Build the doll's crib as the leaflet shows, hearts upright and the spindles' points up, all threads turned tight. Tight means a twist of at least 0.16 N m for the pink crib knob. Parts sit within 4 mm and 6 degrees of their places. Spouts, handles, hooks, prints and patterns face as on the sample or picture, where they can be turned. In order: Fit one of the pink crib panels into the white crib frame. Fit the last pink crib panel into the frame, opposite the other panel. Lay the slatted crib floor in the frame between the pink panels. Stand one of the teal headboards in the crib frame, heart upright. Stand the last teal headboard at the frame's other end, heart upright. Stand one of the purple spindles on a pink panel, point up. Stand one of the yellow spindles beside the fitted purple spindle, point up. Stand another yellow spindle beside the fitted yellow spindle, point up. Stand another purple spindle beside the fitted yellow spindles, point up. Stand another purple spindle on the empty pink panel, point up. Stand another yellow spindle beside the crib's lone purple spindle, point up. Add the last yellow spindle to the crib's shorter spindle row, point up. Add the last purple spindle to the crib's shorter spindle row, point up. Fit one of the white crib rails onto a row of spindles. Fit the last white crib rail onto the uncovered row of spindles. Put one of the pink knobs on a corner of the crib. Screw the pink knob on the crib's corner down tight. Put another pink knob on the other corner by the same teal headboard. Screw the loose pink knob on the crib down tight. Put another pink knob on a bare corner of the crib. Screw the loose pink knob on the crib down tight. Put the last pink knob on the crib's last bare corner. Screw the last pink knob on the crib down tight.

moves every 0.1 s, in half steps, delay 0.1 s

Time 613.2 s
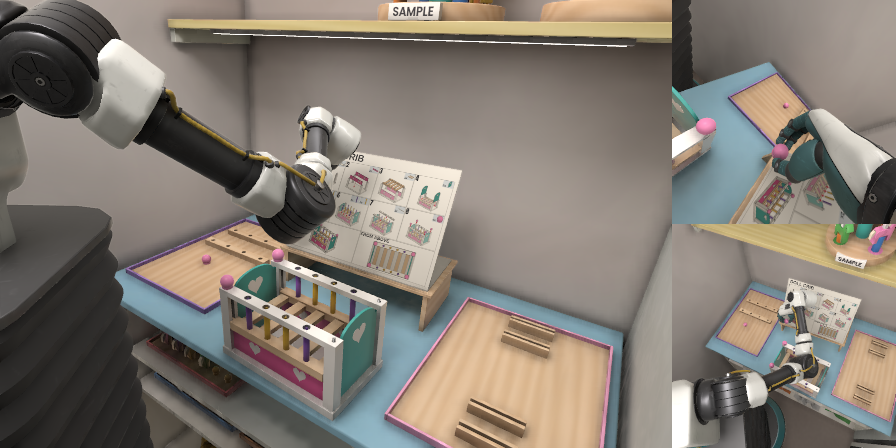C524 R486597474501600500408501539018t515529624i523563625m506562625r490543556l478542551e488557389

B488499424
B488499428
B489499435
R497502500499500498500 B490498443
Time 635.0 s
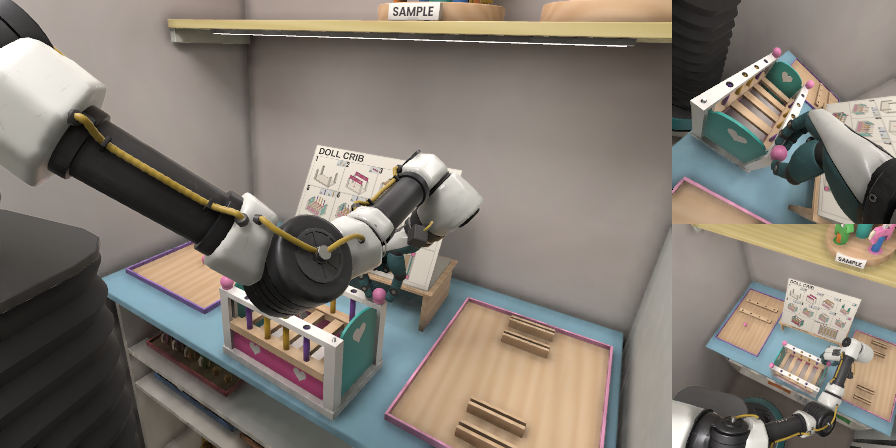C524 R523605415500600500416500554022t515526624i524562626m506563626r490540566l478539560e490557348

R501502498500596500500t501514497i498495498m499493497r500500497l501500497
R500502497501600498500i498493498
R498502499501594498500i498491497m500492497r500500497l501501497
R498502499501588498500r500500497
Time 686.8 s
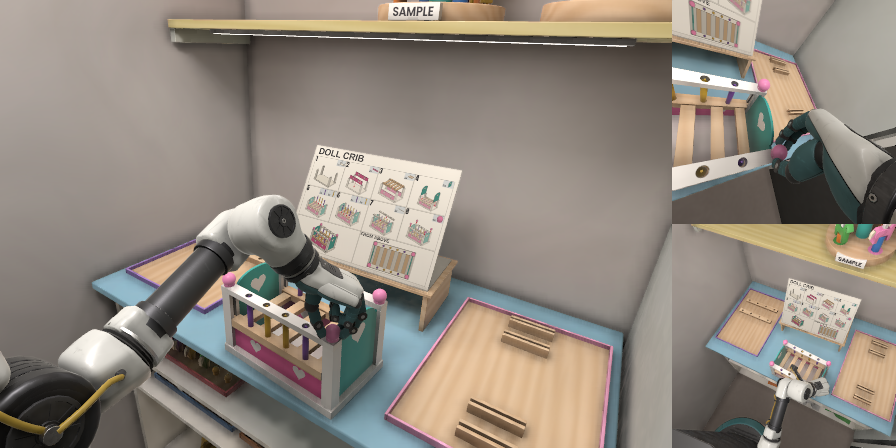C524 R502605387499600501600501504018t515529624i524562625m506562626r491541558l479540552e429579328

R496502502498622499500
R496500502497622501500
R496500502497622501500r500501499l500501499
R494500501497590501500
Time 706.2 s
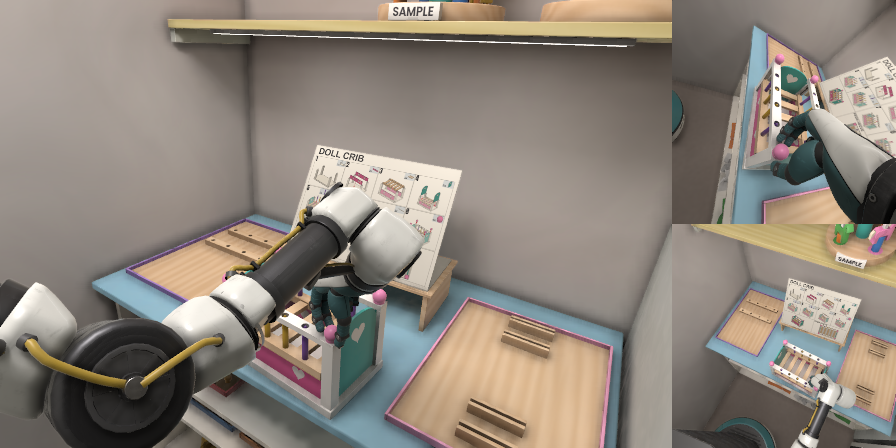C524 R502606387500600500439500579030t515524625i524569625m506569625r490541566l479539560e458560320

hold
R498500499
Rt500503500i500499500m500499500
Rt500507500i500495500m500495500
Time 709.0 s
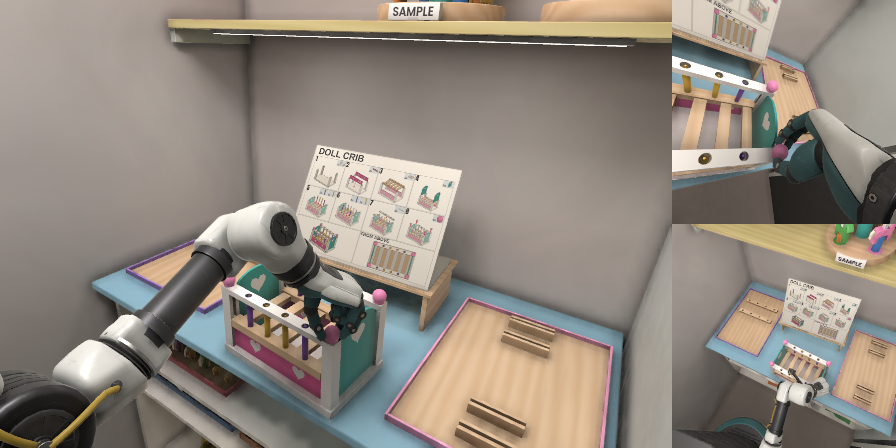C524 R501605387500600501597500524018t513530624i524562625m506564625r490542556l478542551e430581321

Ri497486495
Rt507526490
hold
R497502498500510500500
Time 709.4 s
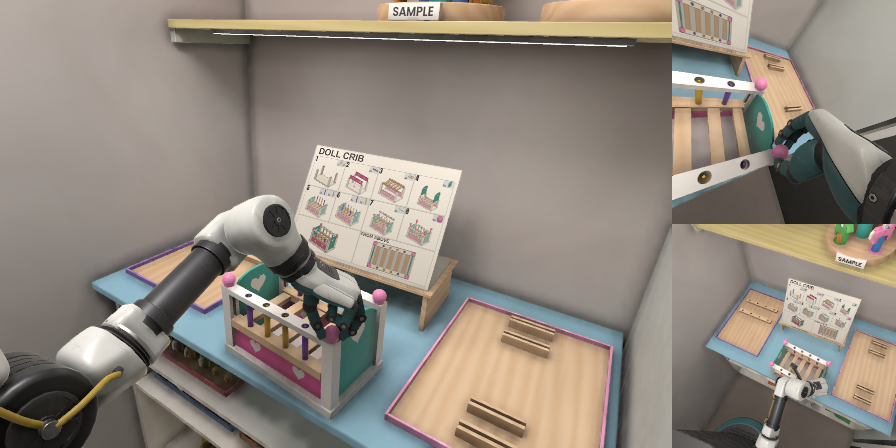C524 R501605387500600500598500518017t512531624i525561625m506563625r490543556l478542551e429581322

R498502496500528500500
R497502498500532500500
R498502499498520499500t508526490m500485493r500501499l500500499
hold
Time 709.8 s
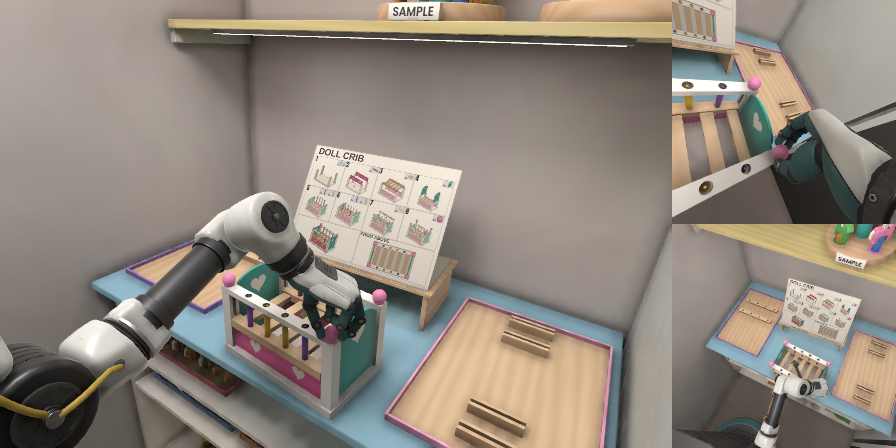C524 R501605387500600501600500503017t512531624i525561625m506563625r490543556l478542551e428580325

hold
hold
R498502499500520500500
R497502498500536500500t510526490
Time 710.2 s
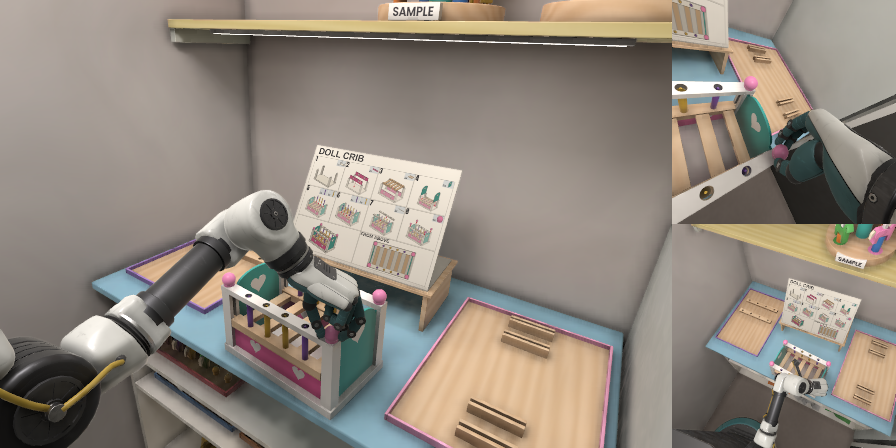C524 R501605387501600500600499501017t512531624i525561625m506563625r490543556l478542550e428580327

R497502498500532500500
hold
hold
hold
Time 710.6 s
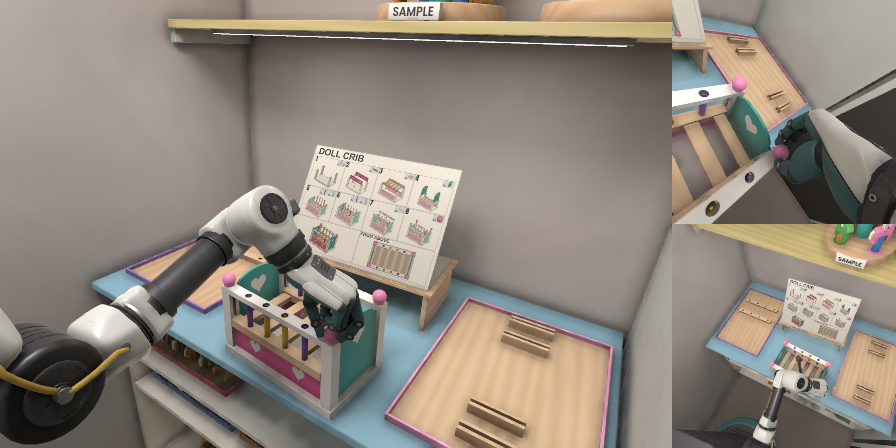C524 R501605387500600500599500485017t512531624i525561625m506563625r490543556l478542550e428579330

hold
R500502500500520500500t511527490i496486495
R500502500500536500500
R499502502500532500500
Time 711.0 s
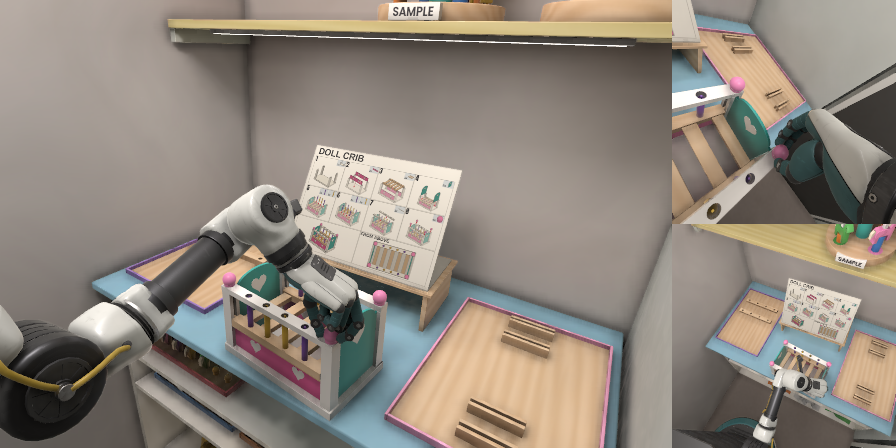C524 R501605387500600500597500474017t512530624i524561625m506563625r490543556l478542550e428577332

R497502501t513527490
hold
hold
Rt508514496i499493498m499492497
Rt499500500i500499500m500499500
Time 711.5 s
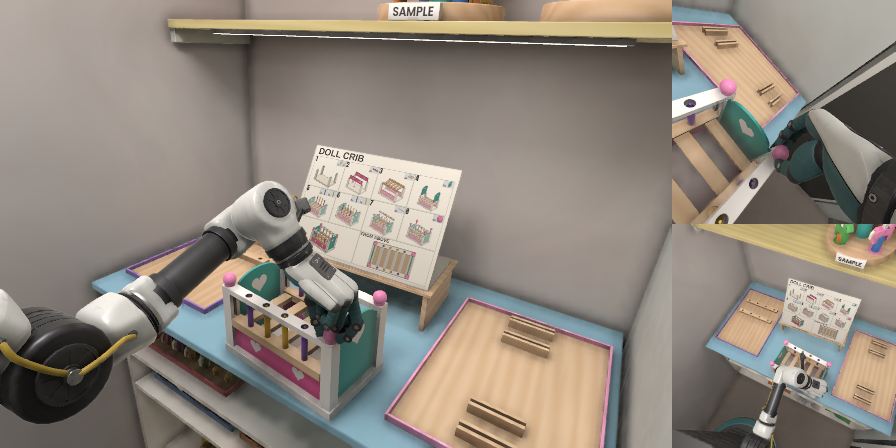C524 R501605387500600500595500468017t511530624i524561625m506563625r490543556l478542550e428577334

Rt500498500i500502500m500502500
Rt500496500i499504500m500504500
Rt503493500i500510500m500508500r500499502l500499501
Rt505493500i500511500m500508500r500496504l501498505
Rt504496500i500507500m500504500r500499505l501499504
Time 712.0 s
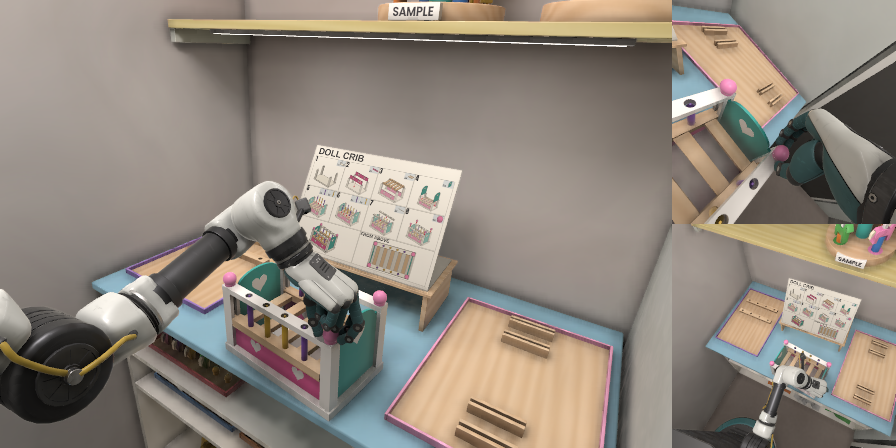C524 R501606387500600500595500468029t511524624i523567625m506569626r490543556l478541551e428577334

Ri500502500r500499503l501498504
Rt501501500m500499500r500500506l500499504
Rl500499504
Rr500499505
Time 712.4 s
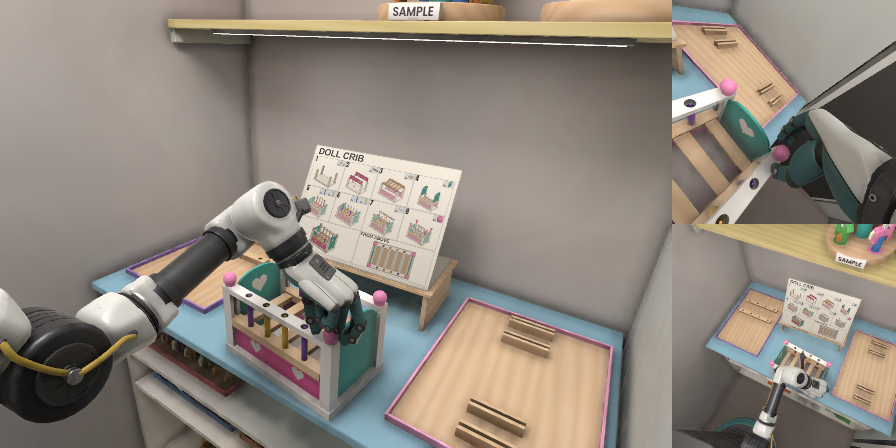C524 R501606387500600500595500468035t514522624i524571625m506572625r490541563l478539557e428577334

Rr500500502l501500502
hold
Rm500499500
R498500499500496500500t501505500i500498500m500497499r500500499
R498500499500494500500t501500500i500501500m500499500r499500500
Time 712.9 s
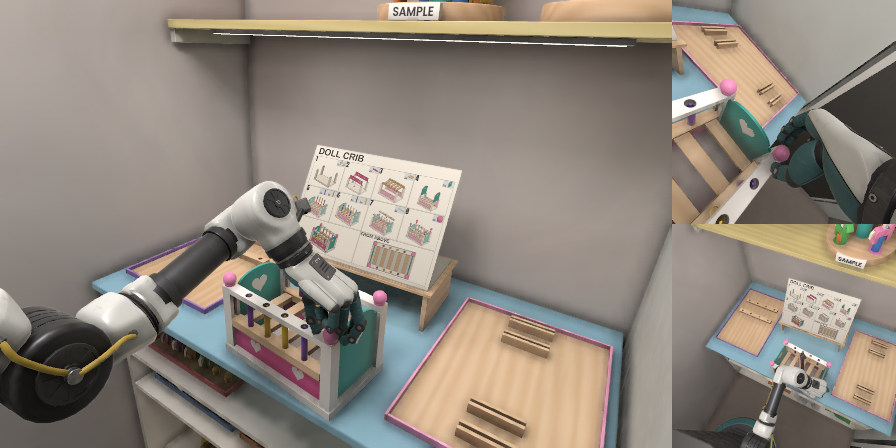C524 R501606387500600500595500469033t515523624i524571625m506571625r490540566l479539559e428577334

R497500498500490500500t501507499i500497499m500496499r500500499l500500499
R495500497500480500500t500499500i501500500m500501500r500500501l500500501
R498502496500454500500i500499500
R498502496500430500500i500501501l500500501
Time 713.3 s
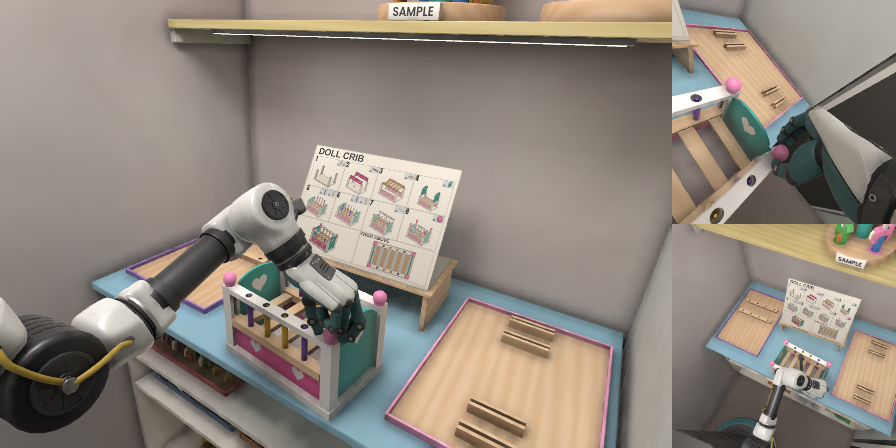C524 R501606386500600500599500484030t515525624i524570625m506570625r490540566l479539560e428579330

R498500499500414500500
R497500501501414498500
R497500501501442498500
hold
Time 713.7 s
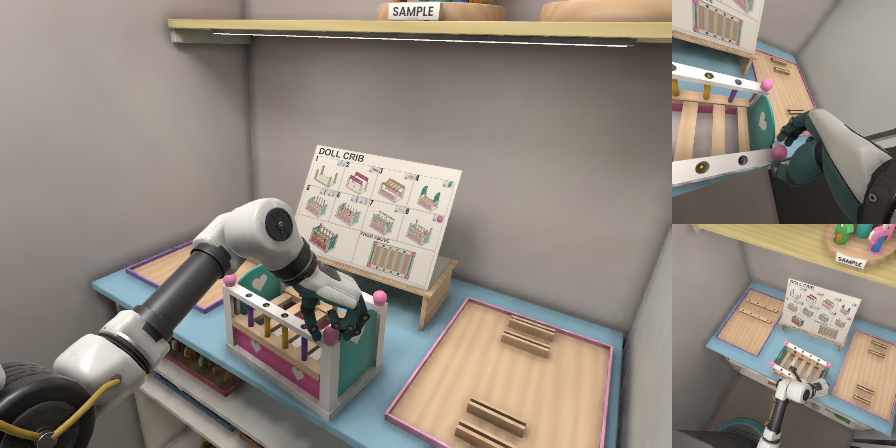C524 R501606386500600500594500535032t515524624i524570626m506570625r490540566l479539560e431581316

hold
hold
hold
Rt500504500i500494499m500496500
hold
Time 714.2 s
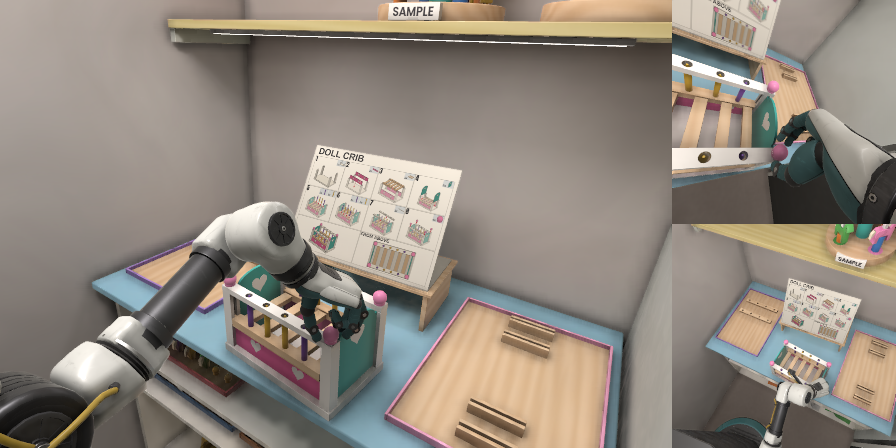C524 R501605386500600500593500537032t515524624i524570626m506570625r490540566l479539560e432581316

R498502499500502500500i500494500m500496501
Rt500503500i500496500m500496500
R497502501500504500500t500503500i500496500m500495500
Rt500498500i499500500m500494500
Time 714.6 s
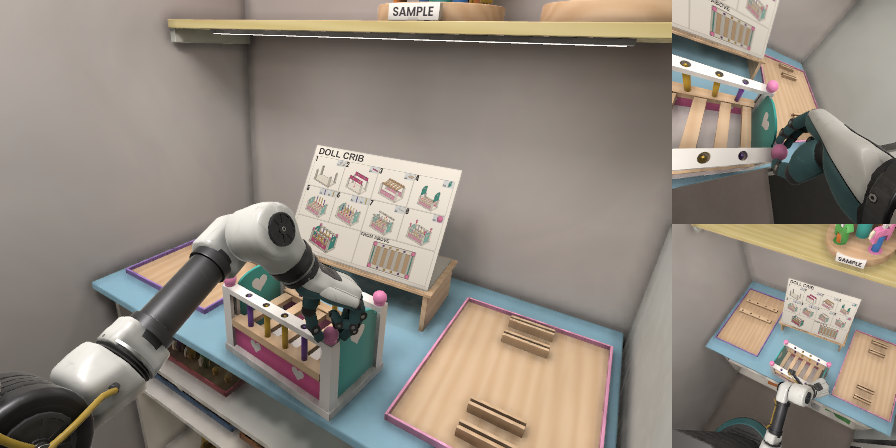C524 R501605386500600500593500536022t515528624i524564625m506565625r490540566l479539560e431581316

R497500501500504500500i500501500m500495500
R497502501500506500500t501510498i499495499m500496498r500500499l500501499
R497502501500512500500t502521494i499489497m500492495r500500497l501500497
R497502501500518500500t502526492i498487496m499489494
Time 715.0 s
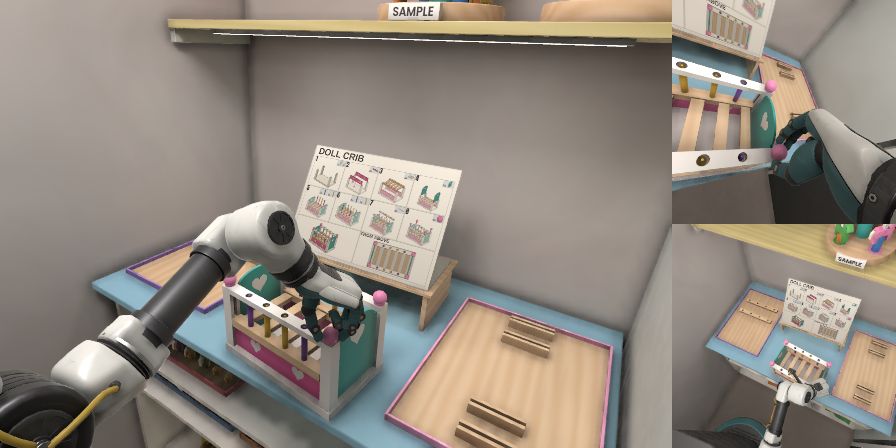C524 R501605386500600500595500532020t515528624i524563625m506563626r490540566l478539559e431581317

R497500501500532500500t502520494i498490497m499490496r500500497l501501497
R497500501500542500500t503520494i498489497m499489496r500500497l501500497
R498500499498534499500t505523492i498487496m500488495r500500497
R498502499t507526490i498486495m500485493r500500497l500500498
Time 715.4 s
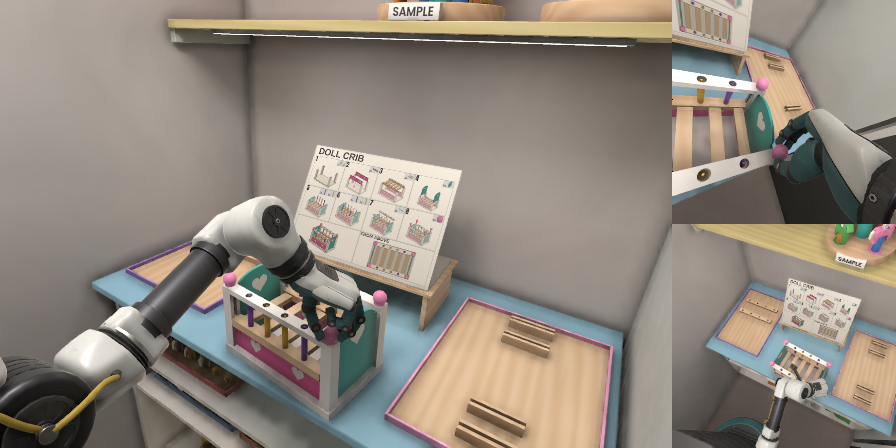C524 R501605387500600501599500511018t511530624i524562625m506563626r490540562l479539556e429580323

Rt509529488i497486494m499484492r500500497l500500498
Rl500500498
Rt510529489r500501497l500501498
R499502497500510500500
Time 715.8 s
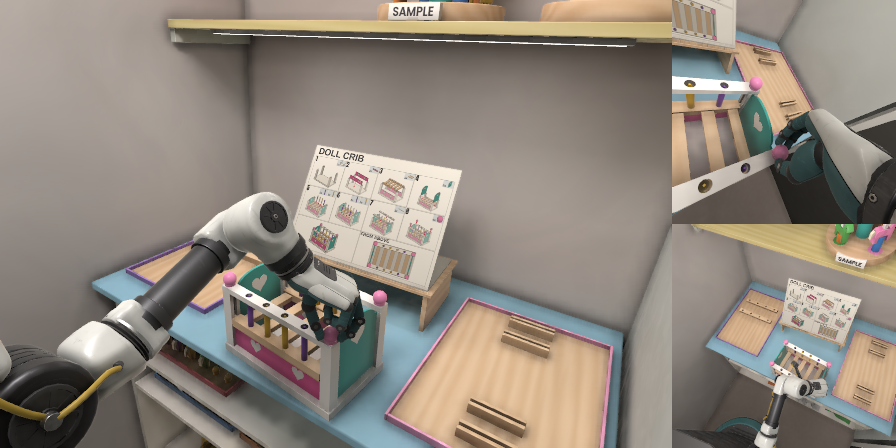C524 R501605387500600500600500508017t511531623i523561625m505563625r490540559l479539553e428580324

R499502497500528500500
R498502496500534500500
R498502496498524499500t512529488i498486495r499501499l500501499
hold
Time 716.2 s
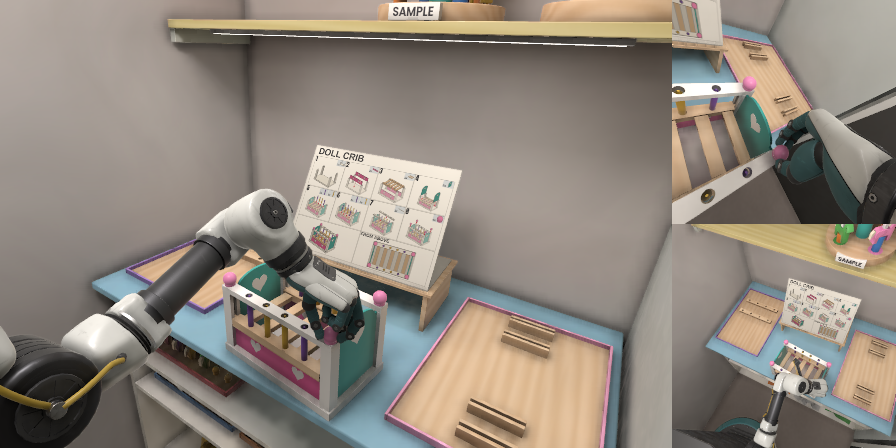C524 R501605387500600500600500493017t509531623i523561625m505563625r490541557l479540552e428579328

Rt515529488
Rr500501499
R500502500500504500500
R500502500500520500500
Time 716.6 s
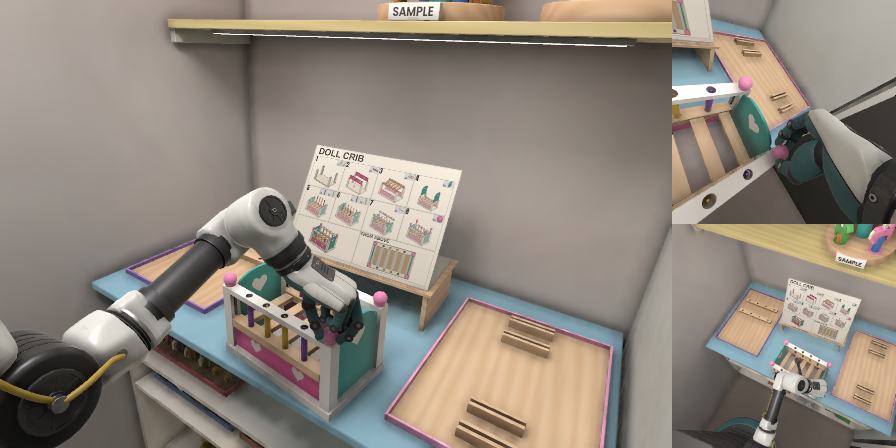C524 R501605386500600500600500490016t510531623i525561625m505563625r490542556l478541551e428579328

R500502500500534500500t515529488
R497502501500530500500
Rt517529487i496486494m501485493
R497502501
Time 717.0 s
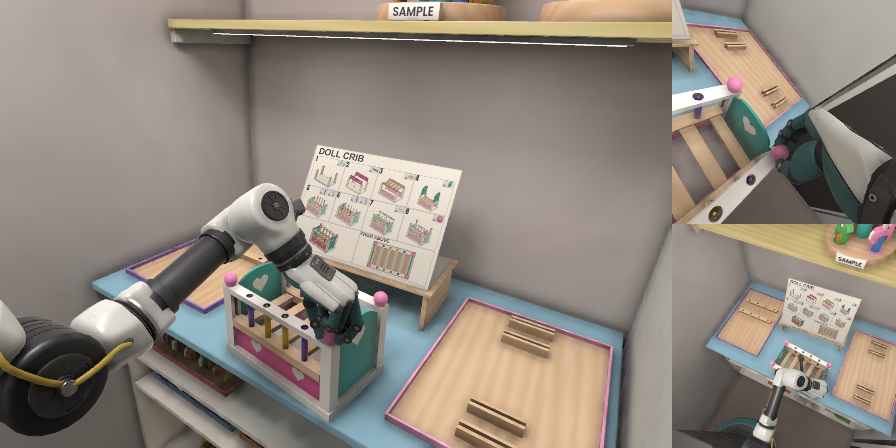C524 R501605386500600500597500475016t510531623i525561625m505563625r490542556l478541551e428578332

hold
hold
R499502502501522498500t517530487i497484494r500501500
R499502502501538498500
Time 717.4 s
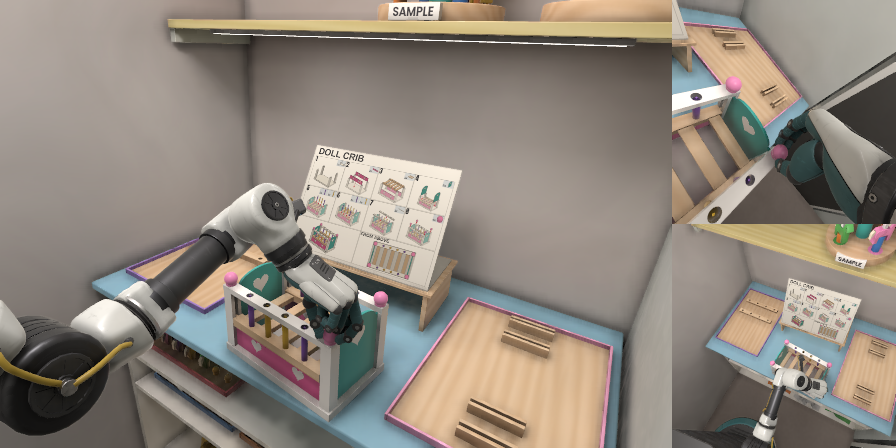C524 R501605386500600500596500471016t510531623i524561625m507563625r490543556l478541551e428577332

R498502503500532500500
Rt519530487
hold
hold
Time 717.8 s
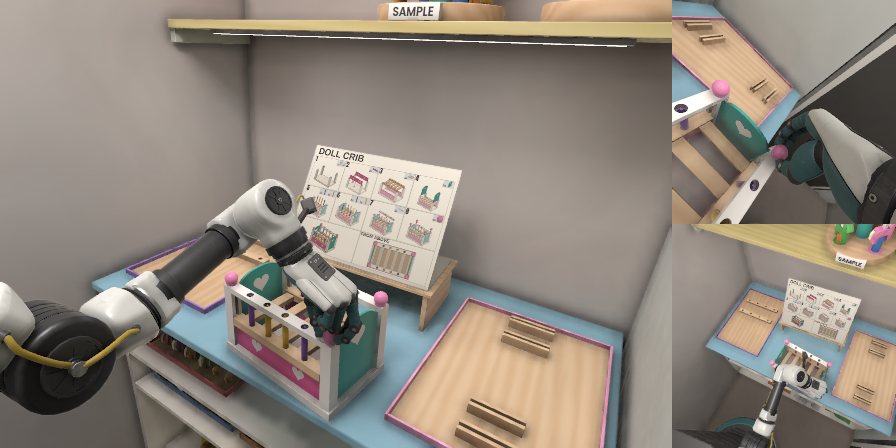C524 R501605386500600500591500459016t510531623i525560625m508563625r490543556l478541551e428576336

R499502502500506500500
R499502502500522500500
R499502502500536500500
R497502501500532500500
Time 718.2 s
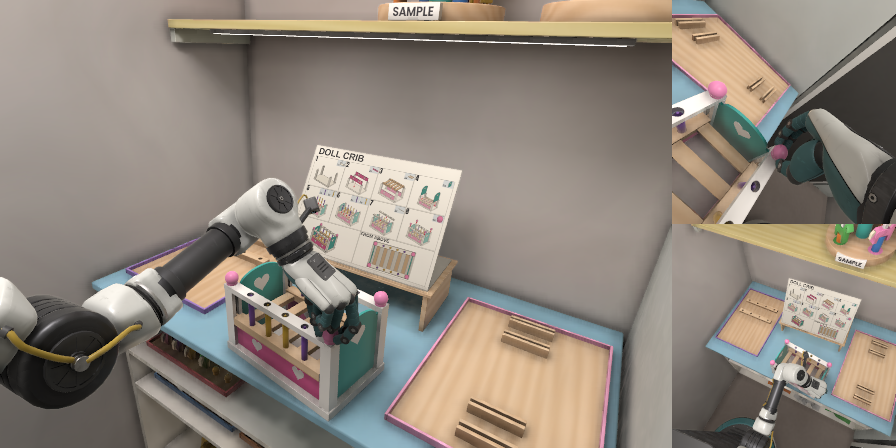C524 R501605386500600500586500449016t510531623i525560625m508563625r490543556l478541551e429574338

hold
R498502499
Ri495484494m497484493
hold
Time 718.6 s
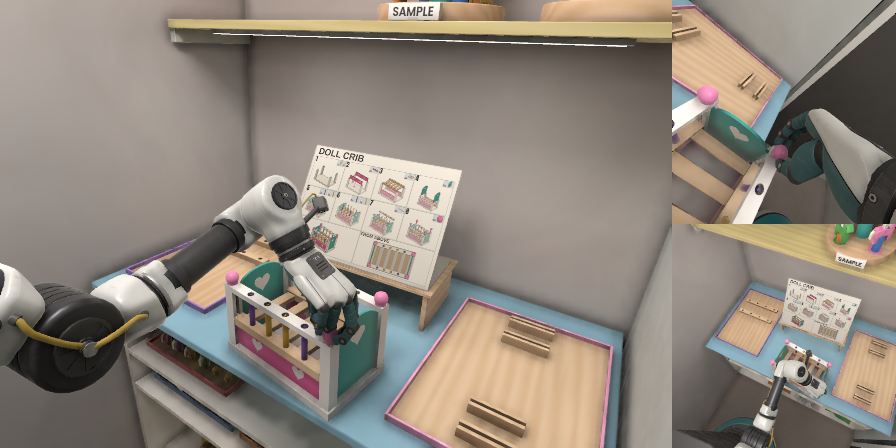C524 R501605386500600500583500444016t510531623i525560625m507563625r490543556l478541551e429573340

Rt511516496i498492497m499492497
Rt498500500i501500500m502500500
Rt499498500i502502500m502503500
Rt499497500i501505500m501505500
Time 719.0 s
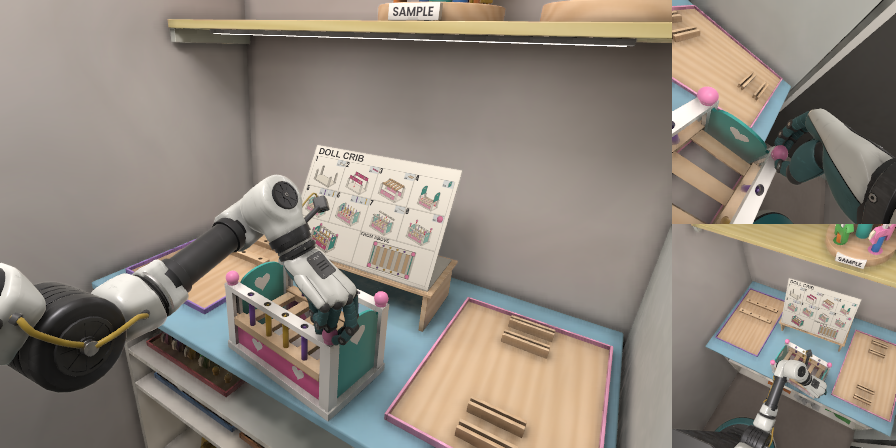C524 R501605386500600500583500444019t510528624i525561625m507564625r490543556l478541551e429573340

Rt501493500i500509500m501509500r500499502l500499501
Rt504493500i499510500r500500504l500499504
Rt505494500i499506500m500504500r500499504l500499503
Rt504499500m499500500l501499506
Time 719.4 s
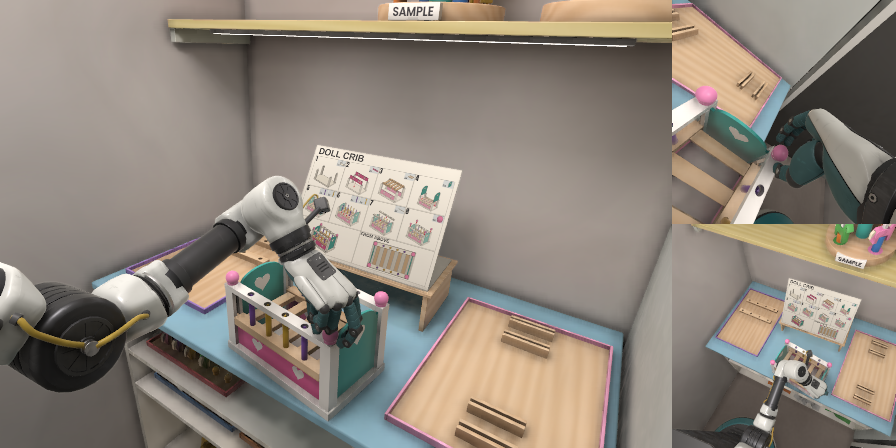C524 R501606386500600500582500443035t513522624i524571625m508572625r490543560l478540554e429573340

Rr500497504
Rr500498504
Rr500499504l500500502
Rr500500502
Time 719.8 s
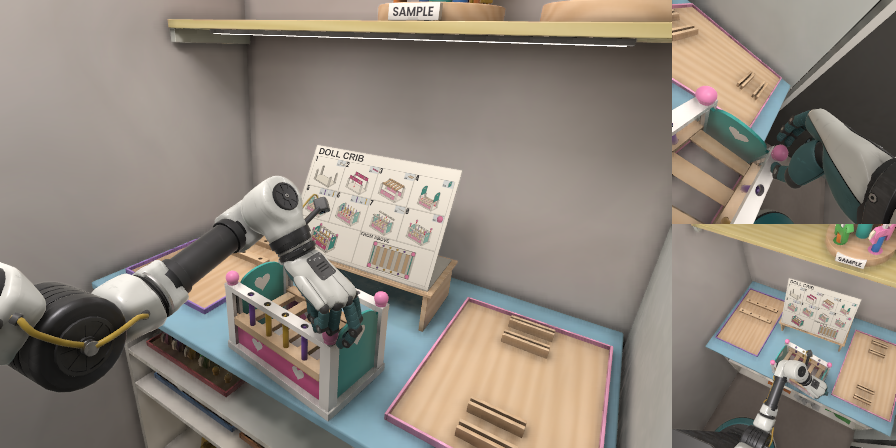C524 R501606386500600500582500443034t515522624i524571625m506571625r490540564l479540559e429573340

Rr500500502
R497496501t500497500i499503500m500503500
R498478499
R501458496500496500500m500503500
R510448482501486498500
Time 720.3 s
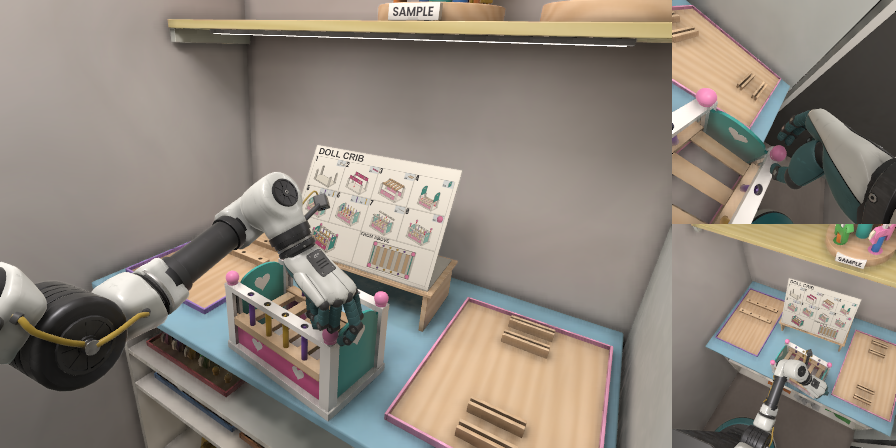C524 R501602386500600500583500444039t515520624i523573625m507574625r490540566l478540559e430572340

R517448468502474497500
R523454453503466495500
R525458447505462496500
R526458438504460498500
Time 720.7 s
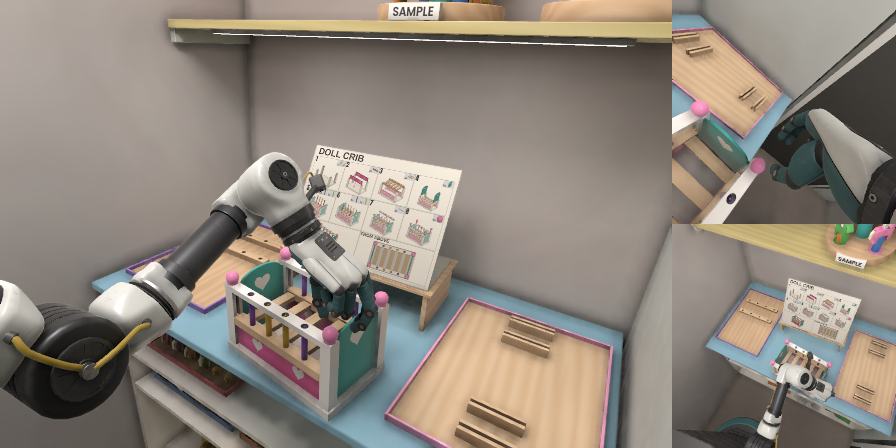C524 R506592378502600503592499462040t514519624i523574625m507574625r490540566l478540559e434576329

R524456434503460499500
R518454428500462500500
R511456428497462501500
R507462434494462501500
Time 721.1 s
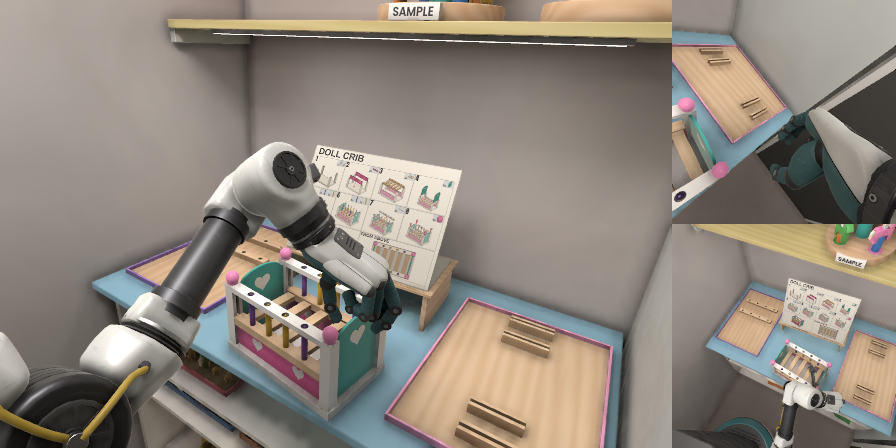C524 R510583365501600504599499487040t515519624i523574625m507574625r490540566l478540559e446574306

R501472445494464501500
R500488461494472501500
R497502476496480502500
R498508489
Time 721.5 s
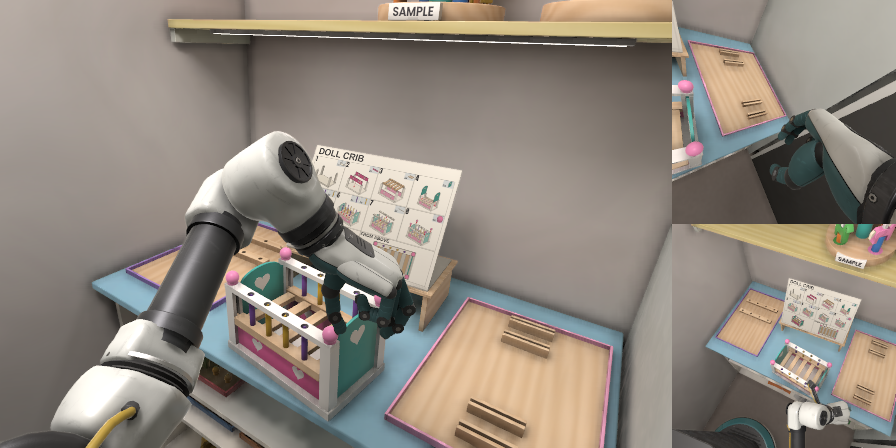C524 R510580356500600500600500508040t515519624i523574625m507574625r490540566l478540559e456564285

R498506496500496500500
hold
hold
hold
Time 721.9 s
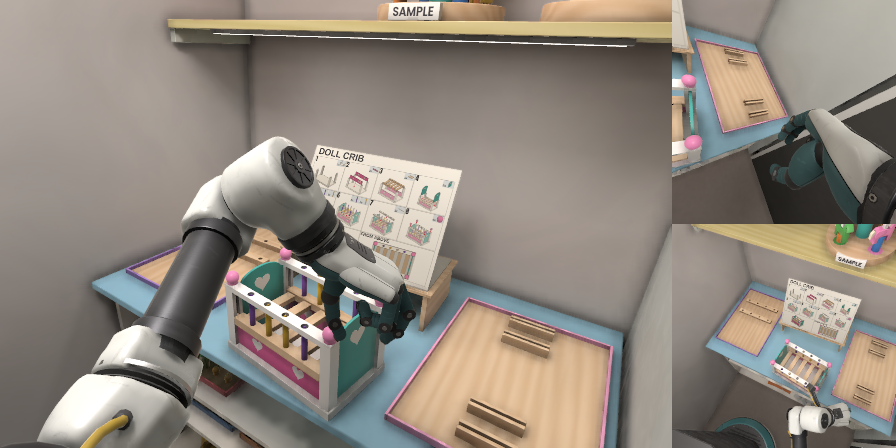C524 R510581355500600500600500510040t515519624i523574625m507574625r490540566l478540559e457562283

hold
hold
hold
hold
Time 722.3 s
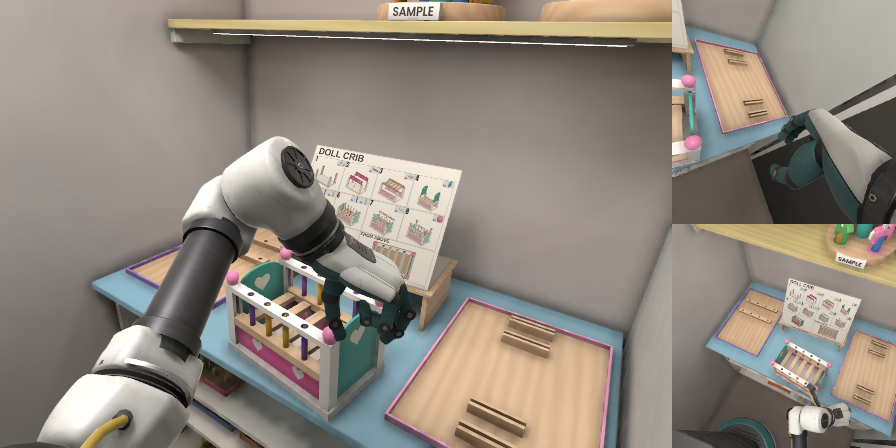C524 R510580355500600500600500509040t515519624i523574625m507574625r490540566l478540559e457562283

hold
hold
hold
hold
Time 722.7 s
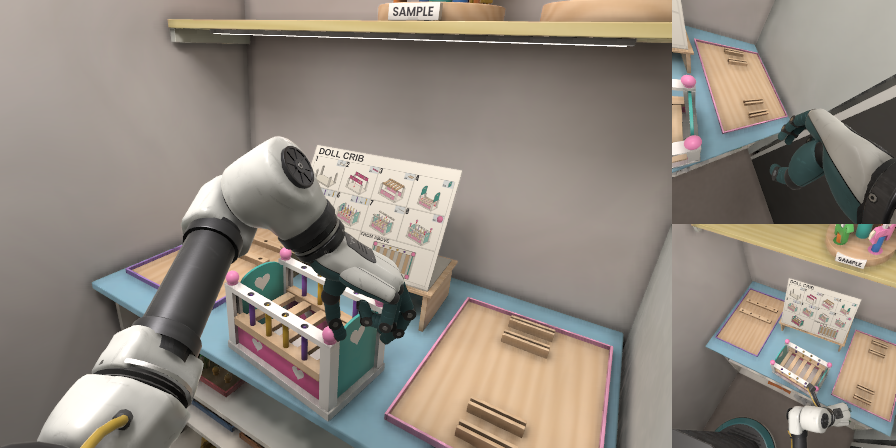C524 R510580355500600500600500509040t515519624i523574625m507574625r490540566l478540559e457562283

done
